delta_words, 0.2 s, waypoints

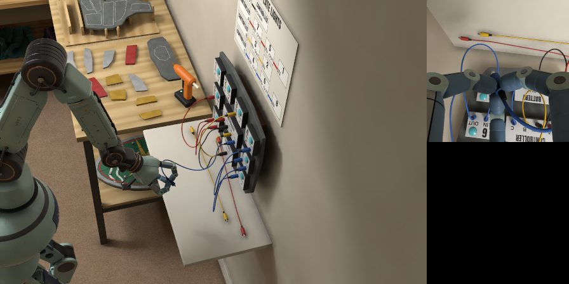R -60 1437 1124, 68 72 14, 6 -24 97, 8, tips 0 -10 131, 11 5 133, -12 6 132. Base. Camera 2425, 4 74 67, 100 -5 0

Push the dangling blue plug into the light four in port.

R right 20 up 80 near 10 tipnear 21 ccw 22 tipright 13 close 8t500512490i476491478m523490480 B500500500
